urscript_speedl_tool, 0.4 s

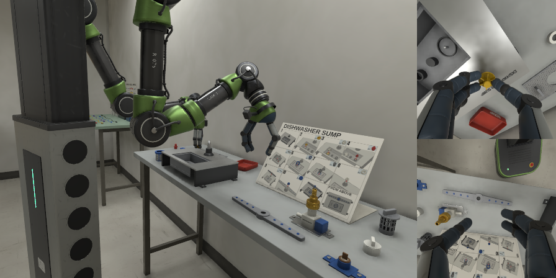R 169 189 823, -1 100 0, -74 -1 67, 51, tips 0 -34 145, 12 34 147, -12 34 147. L -40 301 1359, 0 100 0, 19 0 98, 18, tips 0 18 144, 12 -17 146, -12 -17 146. Base. Camera 413, 1 19 98, 100 -4 0

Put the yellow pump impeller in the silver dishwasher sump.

speedl(in_tool([0.002, 0.000, -0.001, 0.00, 0.00, 0.00]), a=5) # right
rq_move(152) # right
set_thumb([0.000, 0.000, 0.000]) # right
set_index([0.000, 0.000, 0.000]) # right
set_middle([0.000, 0.000, 0.000]) # right
speedl(in_tool([0.066, -0.193, 0.029, -0.01, 0.00, 1.05]), a=5) # left
rq_move(249) # left
set_thumb([0.000, 0.000, 0.000]) # left
set_index([0.000, 0.000, 0.000]) # left
set_middle([0.000, 0.000, 0.000]) # left
set_base([0.000, 0.000, 0.000])
